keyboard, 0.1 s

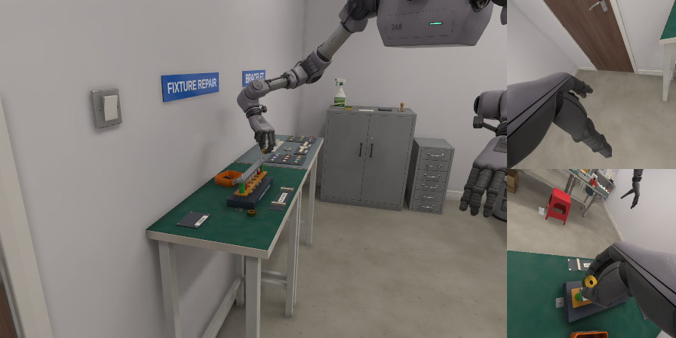R 51 330 1305, 0 100 -1, 60 -1 -80, 20, tips 15 30 124, 22 64 125, 5 65 125, -12 43 56, -28 40 51. L 481 270 645, 0 100 0, 79 0 62, 96, tips 15 12 123, 26 -105 124, 5 -106 125, -16 -106 122, -40 -102 103. Base. Camera 476, 0 30 95, 100 -1 0

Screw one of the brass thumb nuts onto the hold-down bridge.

R> a5 s3 q7 x15
